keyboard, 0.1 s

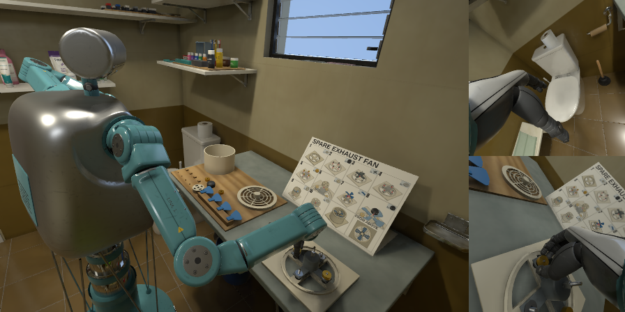R 224 581 565, 0 100 -1, 40 1 92, 23, tips 14 27 124, 24 66 125, 6 65 124. L -540 470 1222, 0 100 0, -28 0 -96, 96, tips 15 12 123, 21 -106 124, 4 -106 125. Base. Camera 627, 2 42 91, 100 -4 0

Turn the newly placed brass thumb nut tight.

R> q11 x5 thumb 0 -3 0
